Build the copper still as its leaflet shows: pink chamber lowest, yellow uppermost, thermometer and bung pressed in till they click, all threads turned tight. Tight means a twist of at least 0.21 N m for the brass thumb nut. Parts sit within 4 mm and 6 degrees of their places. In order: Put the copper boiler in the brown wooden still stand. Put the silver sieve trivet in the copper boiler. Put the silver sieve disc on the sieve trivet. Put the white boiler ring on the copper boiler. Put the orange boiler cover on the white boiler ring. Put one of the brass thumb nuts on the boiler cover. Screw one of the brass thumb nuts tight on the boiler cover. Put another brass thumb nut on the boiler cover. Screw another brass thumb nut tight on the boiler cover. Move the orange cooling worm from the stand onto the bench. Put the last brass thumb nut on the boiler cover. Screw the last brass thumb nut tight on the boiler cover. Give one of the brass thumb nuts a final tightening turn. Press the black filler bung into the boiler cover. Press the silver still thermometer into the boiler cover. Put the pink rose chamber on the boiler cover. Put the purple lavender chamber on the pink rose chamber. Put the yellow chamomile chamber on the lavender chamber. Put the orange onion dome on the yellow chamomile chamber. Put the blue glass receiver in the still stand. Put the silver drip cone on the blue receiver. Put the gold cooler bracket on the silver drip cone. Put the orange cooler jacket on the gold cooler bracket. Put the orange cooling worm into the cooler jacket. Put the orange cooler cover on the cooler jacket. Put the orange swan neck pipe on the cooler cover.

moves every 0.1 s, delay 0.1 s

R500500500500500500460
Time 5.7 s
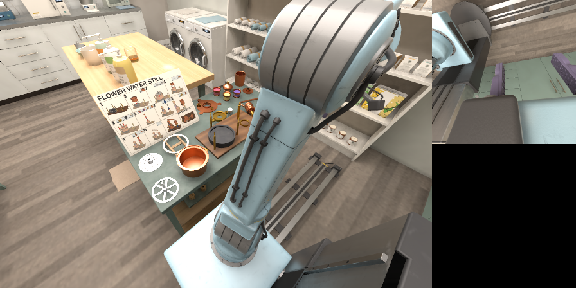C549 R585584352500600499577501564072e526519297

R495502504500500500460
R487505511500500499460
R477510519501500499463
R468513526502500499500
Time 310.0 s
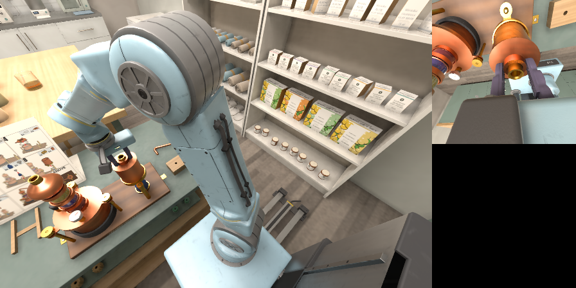C549 R420611325501600500576499565036e487522296

hold
R500496500
R499490499
R500483501500498500478
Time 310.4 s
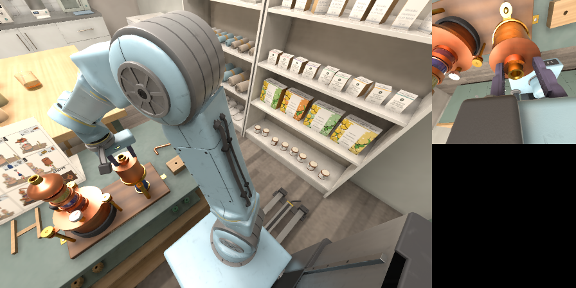C549 R421611325501600500576499565044e487522296

R503478505500494499500
R509484514500490498500
R516497526501487498500
R521511534501485497500
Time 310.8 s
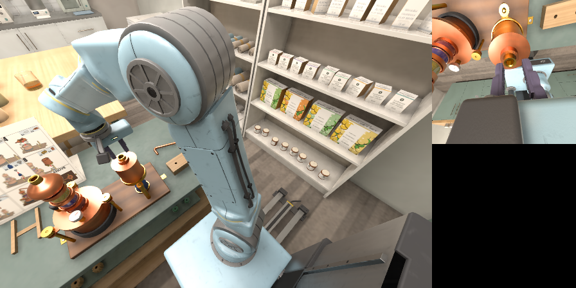C549 R422603328502600500570498571022e490521296

R524520536500484497500
R523525537500483497500
R524526538500483497500
R524526537500483496500
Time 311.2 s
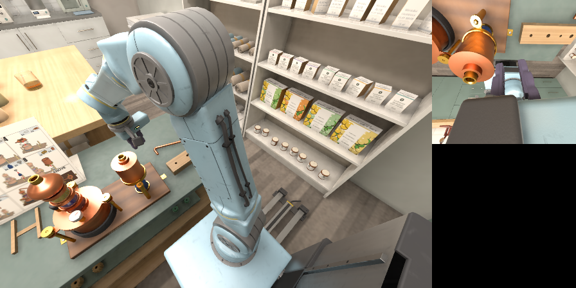C549 R432611344506600501551496586022e489523301

R524526537500483496500
R523527537500483496500
R523526536499483497500
R524526536499484497500
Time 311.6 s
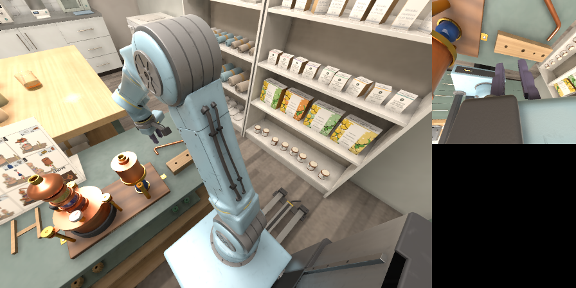C549 R443622360511599503526494596022e485526311

R524526537499484496500
R523526537499483496500
R524526537499483496500
R523525536499484497500e496516527
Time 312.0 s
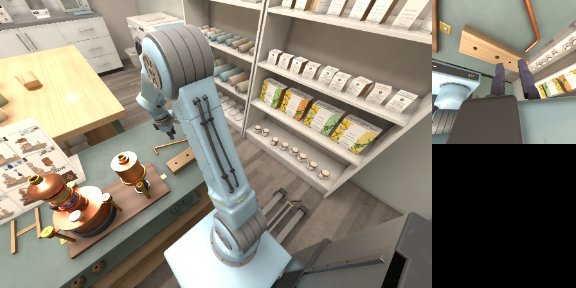C549 R453634376516599504500496600022e483532324

R521523533499485497500
R517519527499487497500
R513513519499491498500
R507507510500495499500
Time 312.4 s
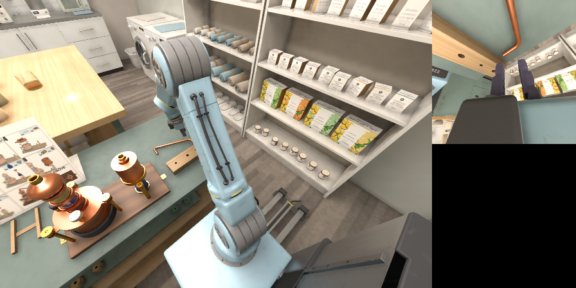C549 R462644390520598505477499597022e482538335

R503503504
hold
hold
hold
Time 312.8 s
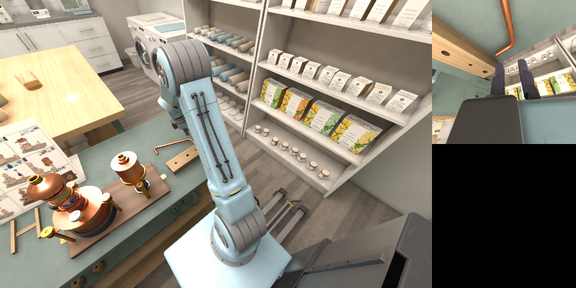C549 R464646393520598506473500596022e482540338

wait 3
R492503498
R482507496499499500500
R471512494499498500500
R465516493500497500500
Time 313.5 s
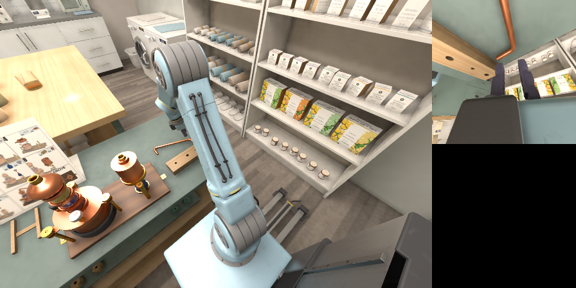C549 R461647392520598505472500596022e480541338

R463519492500497500500
R467519494500497500500
R478518496
R489517498500499500500
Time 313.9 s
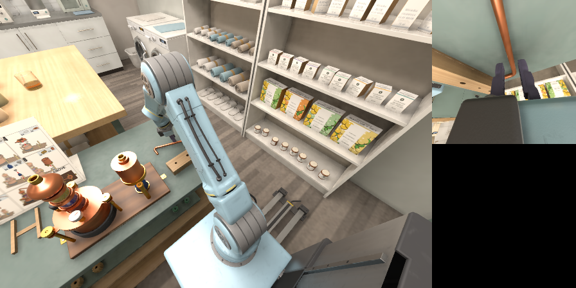C549 R447654390520598506469501595022e470548340

R497514501
R500511503
hold
hold
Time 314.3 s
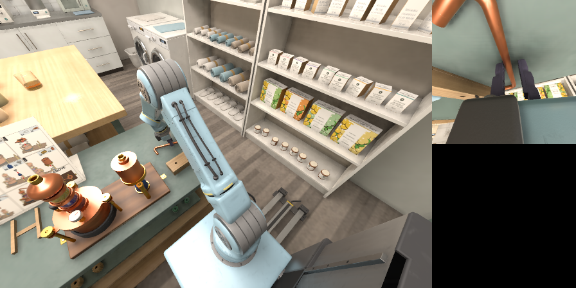C549 R443662390520598506467501594022e467552342

R500500500
R500500500500500500478
hold
hold
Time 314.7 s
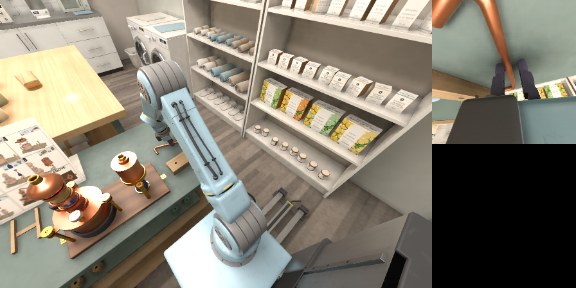C549 R443662390520598506467501594020e467552343

hold
hold
hold
hold
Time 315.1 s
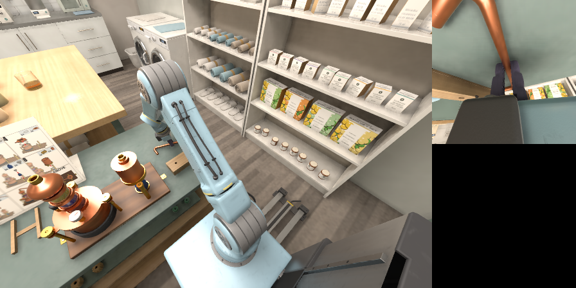C549 R443662390520598506467501594011e467552343

hold
R500492501502500501500
R499482501504500502500
R497469499508500505500
R495460498512500507500
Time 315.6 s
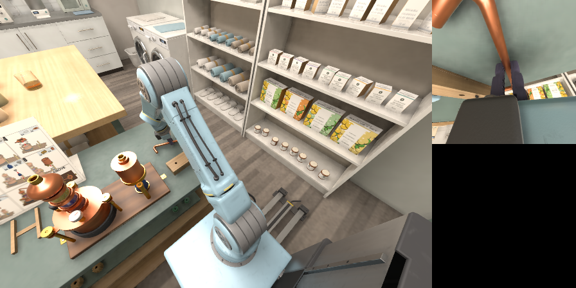C549 R442658390518598509467497594011e468549340

R493454494515501509500
R490454490515501509500
R487454486515500510500
R484456483515500510500
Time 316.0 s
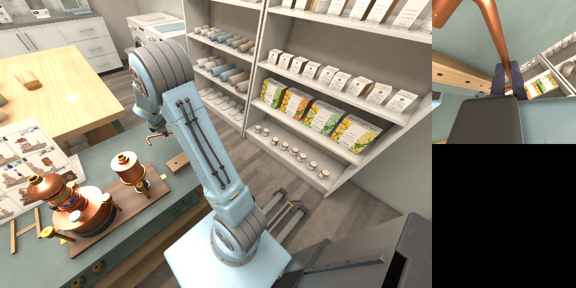C549 R439639388506595529470474592011e474536325

R483460479515501510500
R481463476514501510500
R481466474513500510500
R482470473513500509500e513489467
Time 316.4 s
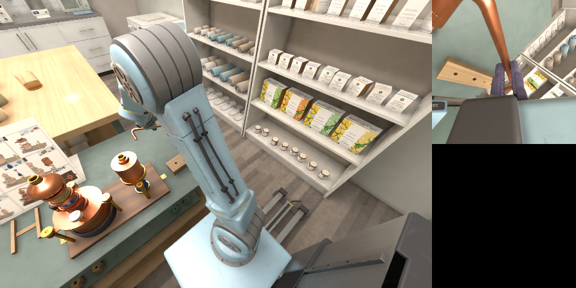C549 R432621379492586550477450583011e480527306

R482474472513500509500
R483475471512500510500
R482476468512500511500
R482476465513500511500
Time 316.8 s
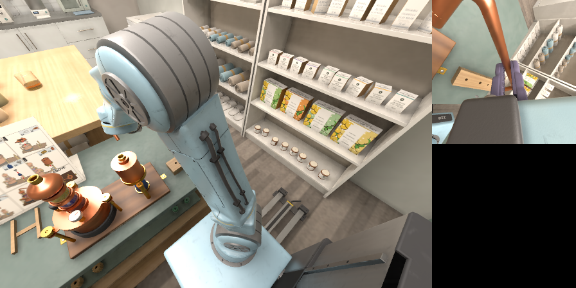C549 R424609366480573565485432571011e486522292

R482477461514499511500
R482477460514499512500
R483478459514499512500
R485478458513499512500
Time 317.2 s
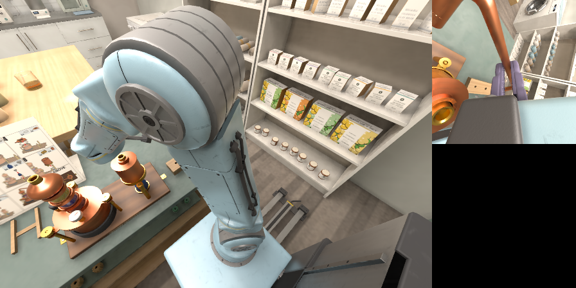C549 R416598350468553578497417556011e492520285

R487479458513498512500
R488479457513498512500
R490481458513498512500
R492482459512498511500
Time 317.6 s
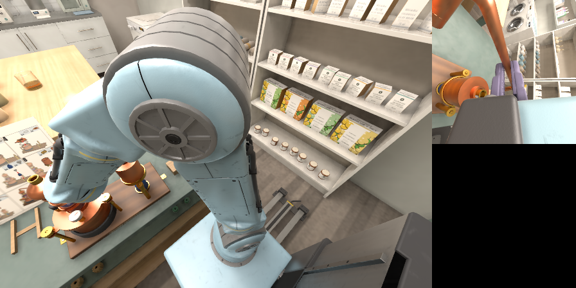C549 R410589331458530586512408538011e493520280

R494487466510498509500
R495494476507499507500
R497499486504499504500
hold
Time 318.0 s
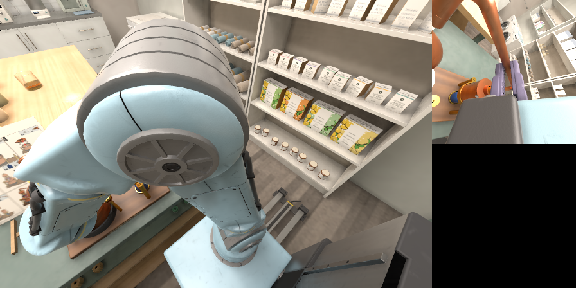C549 R407583316453510587525406525011e490521275

R500500499501500500500
R500500501
hold
hold
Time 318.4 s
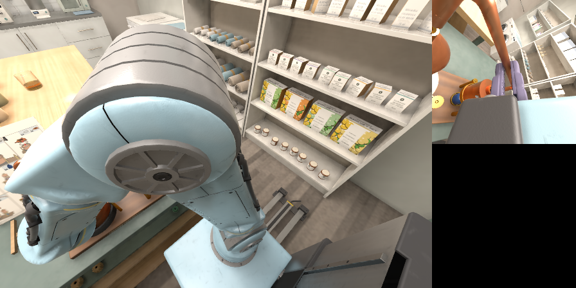C549 R407583314452508587526406523011e490521275

hold
hold
R497503500
R494507500
R495508500
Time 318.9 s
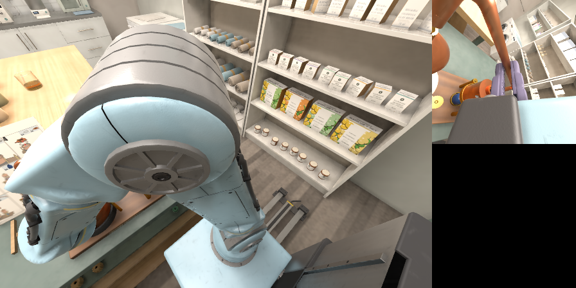C549 R406583314452508587526406523011e489521274

R498507500500499500500
R500508500
R500508500
R500507500
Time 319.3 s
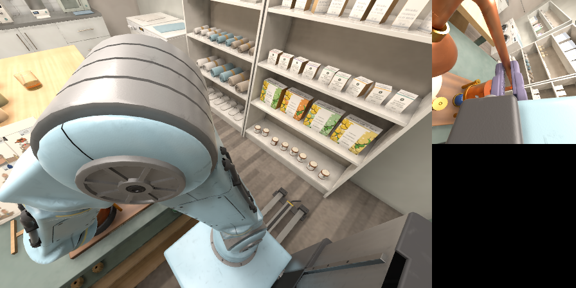C549 R405587314451508587526406523011e485522273

R500506500
R500504500
hold
hold
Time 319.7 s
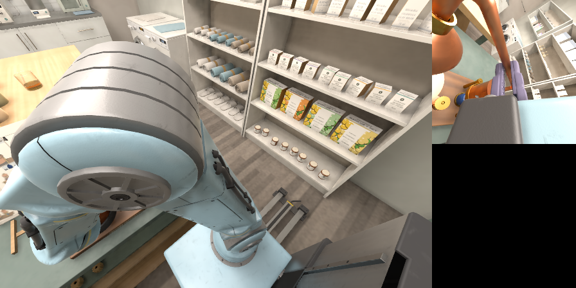C549 R405589314451508587526406523011e483523272

hold
hold
R500501500500500500521
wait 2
R500499500
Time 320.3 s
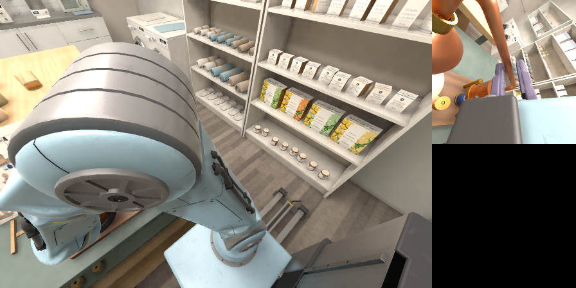C549 R405590314451508587526406523026e483523272

hold
hold
R501501498
R502503494
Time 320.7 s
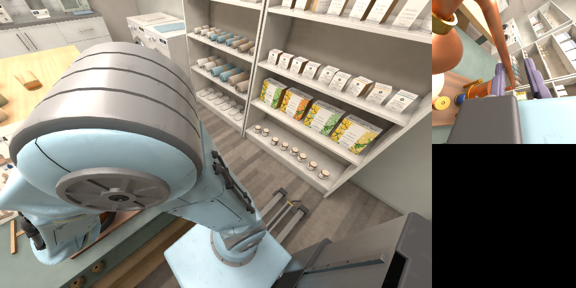C549 R405589314451508587526406523032e483523272

R504503490
R506501488
R509499483500500500540
R513498476
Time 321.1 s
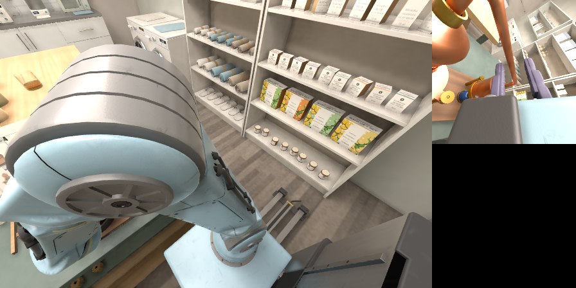C549 R407590310451508587526406523032e484523271

R514493474
R513486478
R509478485
R506470490
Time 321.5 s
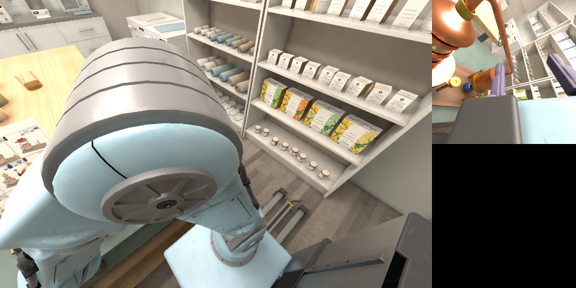C549 R413587300451508587526406523072e490521271

R504470493
R503478496
R501488497
R500495499
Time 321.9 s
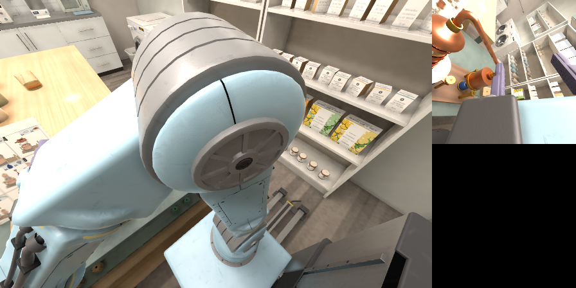C549 R415575297451508587526406523072e499519275

hold
hold
hold
hold
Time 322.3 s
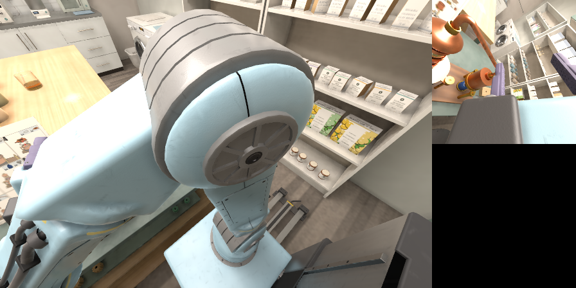C549 R415574296451508587526406523072e499519275

hold
hold
hold
hold
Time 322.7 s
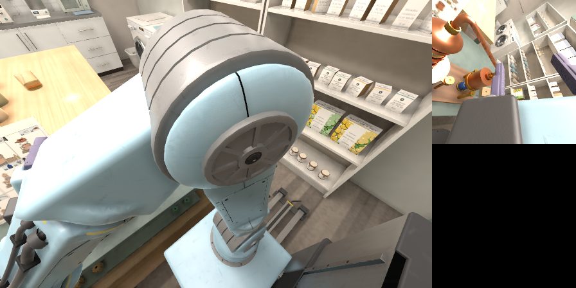C549 R415574296451508587526406523072e499519275

hold
hold
hold
hold
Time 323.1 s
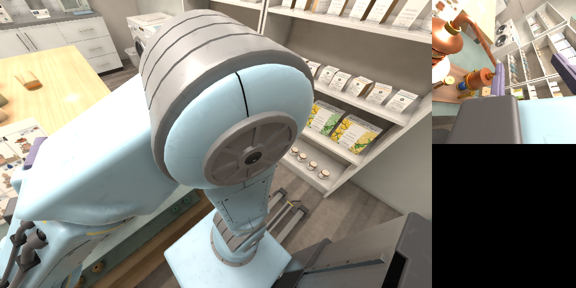C549 R415574296451508587526406523072e499519275

done
